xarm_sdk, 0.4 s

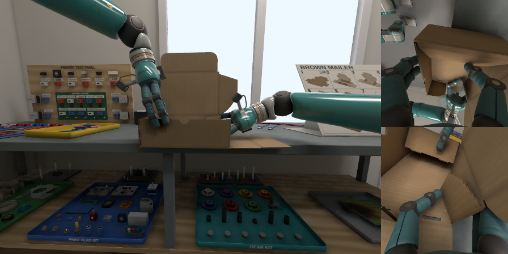R 635 -35 818, 6 92 -38, 94 7 34, 28, tips 0 -13 143, 12 38 147, -12 26 148. L 556 86 863, -6 -33 -94, 99 6 -8, 83, tips 0 48 146, 12 -51 147, -12 -53 146. Base. Head 2 8. Camera 179 3 898, 99 3 -14, 3 -100 0
right.set_servo_cartesian([634.5, -34.8, 817.9, 137.8, -59.4, 132.4])
right.set_gripper_position(187)
right.move_thumb(0.0, -12.9, 143.5)
right.move_index(11.5, 37.9, 146.9)
right.move_middle(-11.5, 25.7, 147.6)
left.set_servo_cartesian([556.3, 86.0, 862.9, -174.9, 18.7, 94.8])
left.set_gripper_position(557)
left.move_thumb(0.0, 47.9, 145.6)
left.move_index(11.5, -50.9, 146.5)
left.move_middle(-11.5, -52.8, 146.3)
base.move(0.0, 0.0, 0.0)
head.move(2.0, 8.0)

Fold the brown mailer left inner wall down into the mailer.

right.set_servo_cartesian([634.2, -35.2, 804.8, 139.3, -58.5, 131.3])
right.set_gripper_position(185)
right.move_thumb(0.0, -16.7, 145.0)
right.move_index(11.5, 36.6, 146.8)
right.move_middle(-11.5, 17.9, 145.8)
left.set_servo_cartesian([541.3, 106.2, 847.9, -184.3, 14.8, 76.2])
left.set_gripper_position(567)
left.move_thumb(0.0, 51.6, 145.5)
left.move_index(11.5, -49.6, 146.6)
left.move_middle(-11.5, -50.4, 146.4)
head.move(1.9, 8.0)
